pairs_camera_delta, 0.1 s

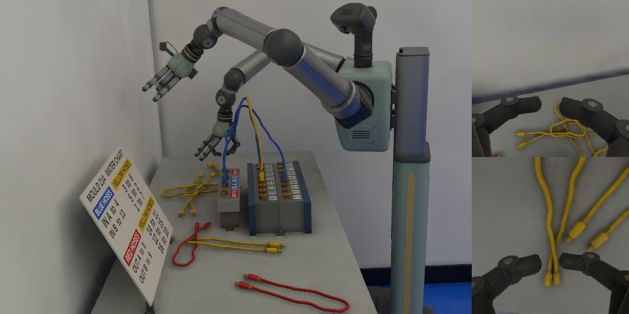R -48 -5 2198, -4 93 37, -90 13 -43, 17, tips 0 -18 129, 23 103 129, 0 16 130, -23 103 129. L -243 -220 1841, -64 65 41, 28 -30 91, 17, tips 0 18 129, 23 -100 131, 0 -16 130, -23 -100 131. Base. Camera 726, -5 -95 -30

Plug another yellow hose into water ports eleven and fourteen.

R: position x=+1 y=+11 z=-1 rotation rx=+0.2 ry=+2.9 rz=+0.8 grip=+1 thumb thumb_x=+0 thumb_y=+0 thumb_z=+0 index index_x=+0 index_y=-1 index_z=+0 middle middle_x=+0 middle_y=+0 middle_z=+0 ring ring_x=+0 ring_y=+0 ring_z=+0 | L: position x=+0 y=+0 z=+0 grip=+1 thumb thumb_x=+0 thumb_y=+0 thumb_z=+0 index index_x=+0 index_y=-3 index_z=-3 middle middle_x=+0 middle_y=+1 middle_z=+0 ring ring_x=+0 ring_y=-2 ring_z=-2 | base forward=+0 left=+0 turn_left=+0.0
